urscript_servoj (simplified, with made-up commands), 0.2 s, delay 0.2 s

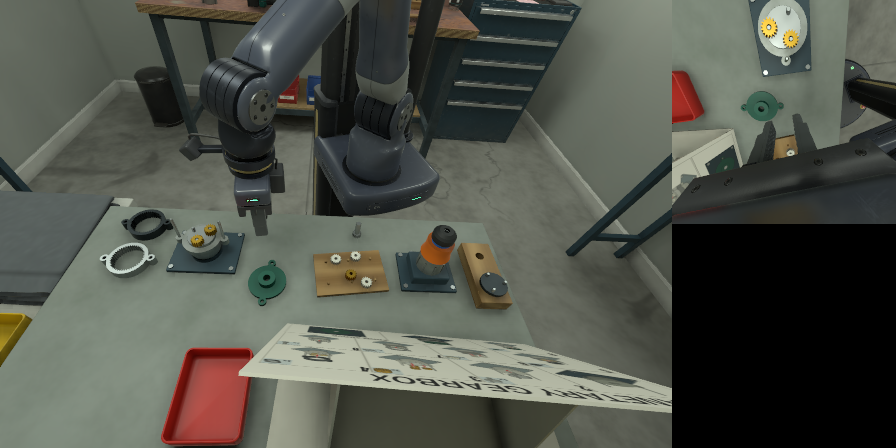R joints 58 23 94 0 63 44, 274 -339 121, -1 0 -100, -98 20 1, 27. Torso joints 482. Base. Camera 639 -370 522, -60 29 -75, 36 93 7
servoj([1.0046, 0.4018, 1.6398, -0.0063, 1.1012, 0.7695])
rq_move(192)
set_torso([0.482])
set_base([0.000, 0.000, 0.0000])

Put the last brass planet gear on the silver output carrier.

servoj([0.7049, 0.3794, 1.7894, -0.0041, 0.9735, 1.5473])
set_base([0.000, 0.000, 0.0004])
